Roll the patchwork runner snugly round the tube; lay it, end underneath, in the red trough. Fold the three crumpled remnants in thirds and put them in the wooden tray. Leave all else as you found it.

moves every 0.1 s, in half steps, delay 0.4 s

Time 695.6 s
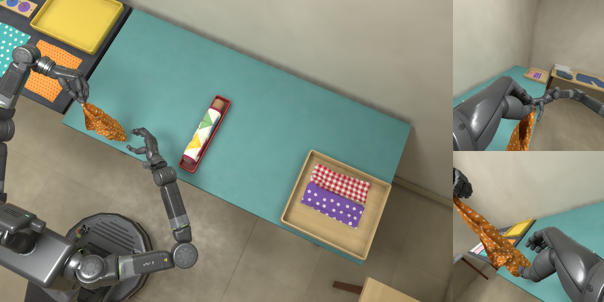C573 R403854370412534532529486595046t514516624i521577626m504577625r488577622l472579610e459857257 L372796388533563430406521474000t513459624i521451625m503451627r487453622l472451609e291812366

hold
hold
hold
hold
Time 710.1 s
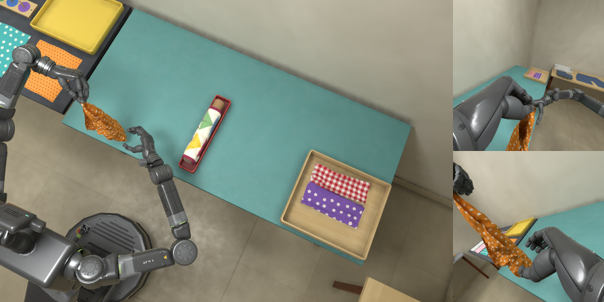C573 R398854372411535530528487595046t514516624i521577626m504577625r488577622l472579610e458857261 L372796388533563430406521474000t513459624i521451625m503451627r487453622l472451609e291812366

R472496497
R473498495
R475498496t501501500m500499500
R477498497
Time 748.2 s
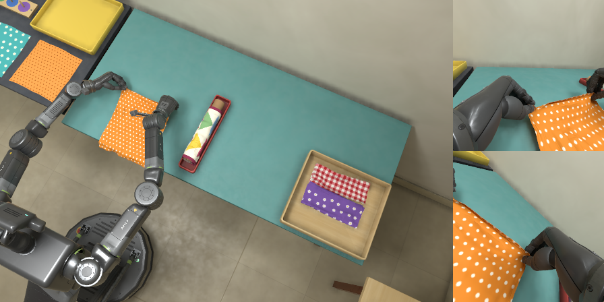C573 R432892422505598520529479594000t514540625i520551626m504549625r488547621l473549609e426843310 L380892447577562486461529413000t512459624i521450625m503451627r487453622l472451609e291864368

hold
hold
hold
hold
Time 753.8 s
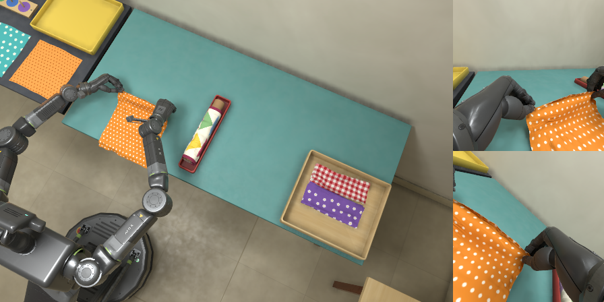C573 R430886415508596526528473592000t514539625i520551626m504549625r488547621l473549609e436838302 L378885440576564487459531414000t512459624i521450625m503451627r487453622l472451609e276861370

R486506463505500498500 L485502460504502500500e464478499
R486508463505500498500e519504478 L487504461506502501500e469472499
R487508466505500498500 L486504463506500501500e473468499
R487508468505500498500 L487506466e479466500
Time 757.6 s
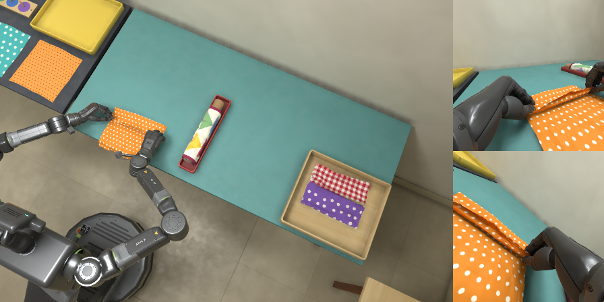C573 R418898387512592538527460587000t514539625i520551626m504549625r488547621l473549609e451848283 L365896411574567495457541419000t513459624i521450625m503451627r487453622l472451609e248870361

R502496501503500499500 L504494509500502496500
R502496501 L504496509
R502498501503500499500 L504502509502500496500
R502498501503500499500 L506504506
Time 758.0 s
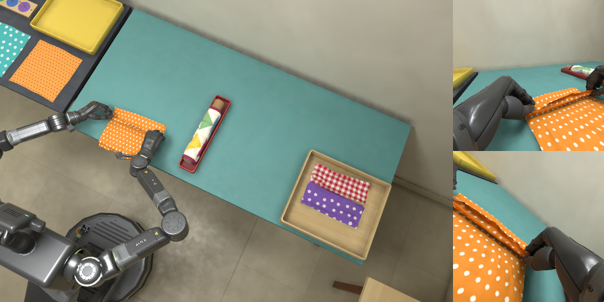C573 R418898387512591539526459587000t514539625i520551626m504549625r488547621l473549609e451848282 L366894412574566494457541419000t513459624i521450625m503451627r487453622l472451609e249867362

R501502498503500499500 L503508504503500499500
R499502497503500499500 L502506501
R499502497 L501506498504498502500
L499504497
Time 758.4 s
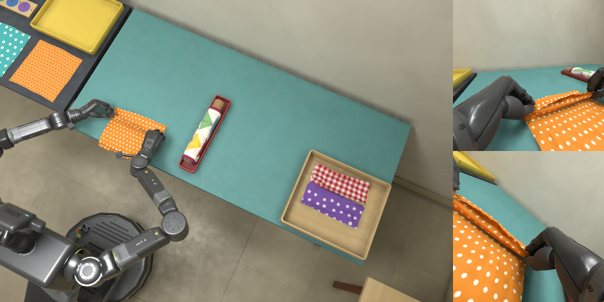C573 R419897388512591541526458587000t514539625i520551626m504549625r488547621l473549609e451849282 L367894414576565494458542420000t513459624i521450625m503451627r487453622l472451609e250865363

L499502497
hold
hold
hold
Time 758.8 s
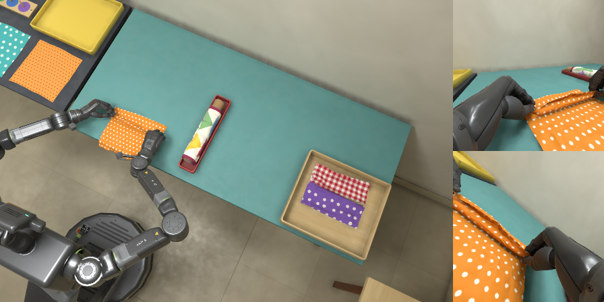C573 R419898388512590542526457586000t514539625i520551626m504549625r488547621l473549609e451850282 L368896415576565495458543420000t512459624i521450625m503451627r487453622l472451609e251867363

hold
hold
hold
hold
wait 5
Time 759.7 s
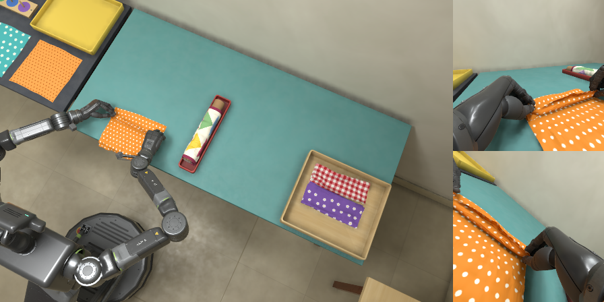C573 R419898388512590542526457586000t514539625i520551626m504549625r488547621l473549609e451850282 L368896415576565496458543420000t512459624i521450625m503451627r487453622l472451609e251868362

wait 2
R501496498 L501492498498502499500
R502492501 L504484502496504498500
R503486504497500501500 L505472507495504497500
R503480506495500502500 L506468510493504496500
R506478510495500502500 L509468514493502496500
R507478513 L508468518494500499500
R506480514497500501500 L510470519496500500500
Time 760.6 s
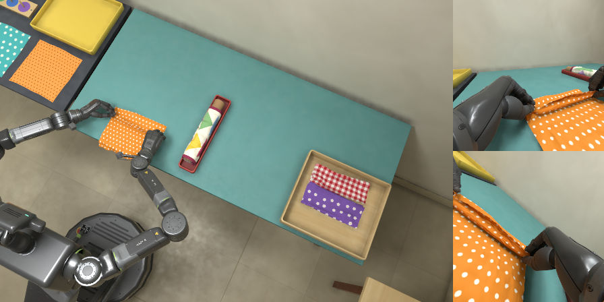C573 R419898388512590542526457586000t514539625i520551626m504549625r488547621l473549609e451849282 L368895415576565494457543420000t512459624i521450625m503451627r487453622l472451609e252865364

R506478514497500501500 L509470521496498500500
R506478514497500501500 L512474520496500500500
R507480517497500501500e491480516 L511476522496500500500
R509480521497500501500 L514478525496500500500
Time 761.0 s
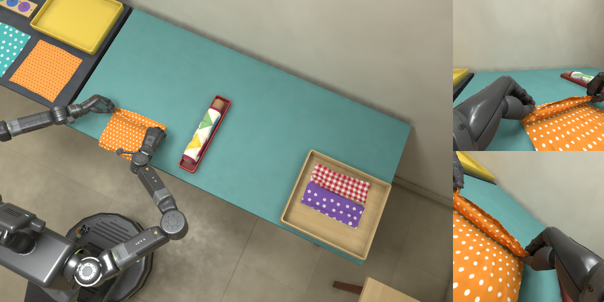C573 R420895390512591539526460588000t514539625i520551626m504549625r488547621l473549609e450847283 L370889418577563490457540419000t512459624i521450625m503451627r487453622l472451609e255850368

R511482522 L513484527494500499500
R511482522497500501500 L513484527
R508484518 L512486524496502498500e542484502
R502492505500500500500 L506496510498500499500e517506502
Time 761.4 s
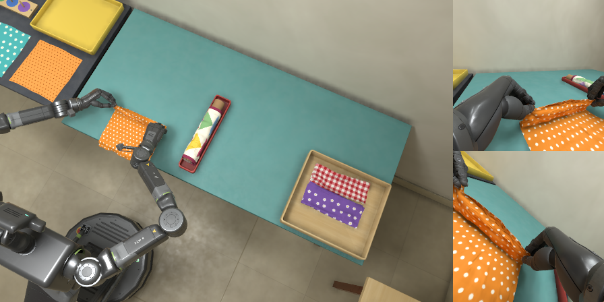C573 R421891393511592537527462588000t514539625i520551626m504549625r488547621l473549609e449843286 L372884423578562488457538418000t512459624i521450625m503451627r487453622l472451609e263836371

R496504491503500499500 L498506492502500501500e490522502
R492512477505500498500 L489514478505498503500e469530499
R490516472 L487516473506498501500e462540498
R488518471505500498500 L488520471506498501500
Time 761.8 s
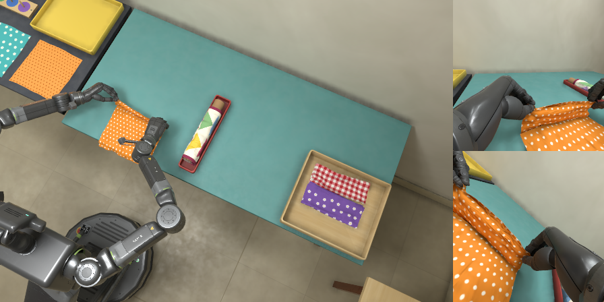C573 R423888398510593535527464589000t514539625i520551626m504549625r488547621l473549609e447841289 L374881429578561486457535417000t512459624i521450625m503451627r487453622l472451609e271830371

R489520474 L489524474508500502500
R492518477504500497500 L488524476508500502500
R493516480505500498500 L491526475509500500500
R493516480 L491526475509500500500
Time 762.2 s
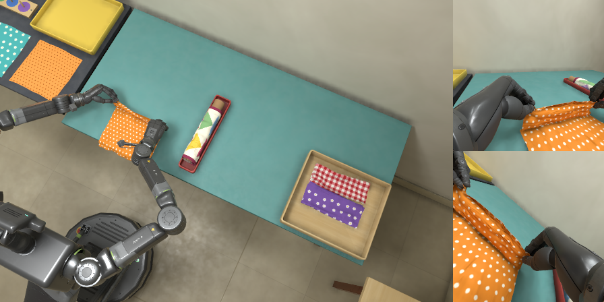C573 R422890395511592537527461588000t514539625i520551626m504549625r488547621l473549609e449842286 L373884426578562487458537417000t512459624i521450625m503451627r487453622l472451609e266835371

R493516480504500500500 L490526476508500502500
R493514483 L491522479508498502500
R494514486503500499500 L493522480507498499500
R496510491 L494518486
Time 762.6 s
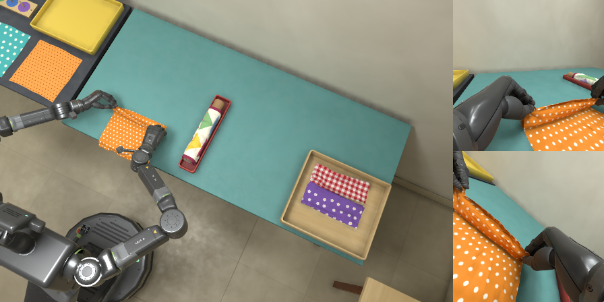C573 R420894391512591540526458587000t514539625i520551626m504549625r488547621l473549609e450846284 L371889422577563491457541419000t512459624i521450625m503451627r487453622l472451609e259847369

R498508492 L496510491504500497500
hold
hold
hold
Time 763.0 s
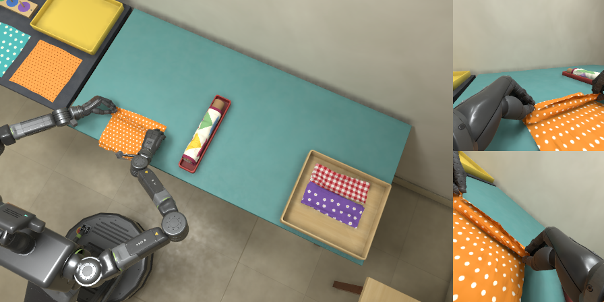C573 R419897388512590542526456586000t514539625i520551626m504549625r488547621l473549609e451849282 L369894418576564495458544421000t512459624i521450625m503451627r487453622l472451609e254862365

hold
L497498489499500502500
R499498497497500501500 L493496483498498504500
R497496496 L491496479497498505500
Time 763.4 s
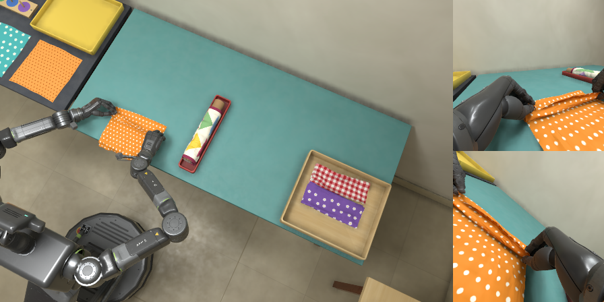C573 R419898387513590542526456586000t514539625i520551626m504549625r488547621l473549609e451850281 L369896417577563496458546422000t512459624i521450625m503451627r487453622l472451609e253865364

R497496496497500501500 L492496482497498505500
R497496496496500500500 L492498485497498505500
R499498497495500502500 L493498483495500504500
R499498497492500502500 L494498486493500505500
R500498496492500502500e499484506 L497498489490500506500
